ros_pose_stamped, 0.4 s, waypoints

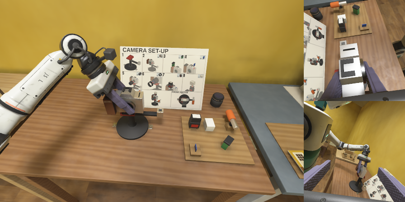R 264 -310 390, 25 97 -7, 93 -22 28, 128. L 526 101 172, -1 -54 -84, -100 2 0, 45. Base. Head 3 44. Camera 152 5 558, 72 4 -69, 6 -100 0
right_pose: {position: {x: 0.2638, y: -0.3103, z: 0.3902}, orientation: {x: -0.507, y: -0.527, z: -0.593, w: 0.337}}
right_gripper: {position: 0.1280}
left_pose: {position: {x: 0.5257, y: 0.1012, z: 0.1723}, orientation: {x: 0.672, y: -0.685, z: 0.197, w: 0.200}}
left_gripper: {position: 0.0449}
base: {forward: 0.0000, left: 0.0000, turn_left: 0.000}
head: {pan: 0.056, tilt: 0.763}

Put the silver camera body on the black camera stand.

right_pose: {position: {x: 0.2634, y: -0.3104, z: 0.3900}, orientation: {x: -0.507, y: -0.527, z: -0.593, w: 0.337}}
left_pose: {position: {x: 0.5576, y: 0.1008, z: 0.1735}, orientation: {x: 0.673, y: -0.685, z: 0.198, w: 0.199}}
left_gripper: {position: 0.0348}
base: {forward: 0.0001, left: 0.0000, turn_left: 0.000}
head: {pan: 0.054, tilt: 0.763}
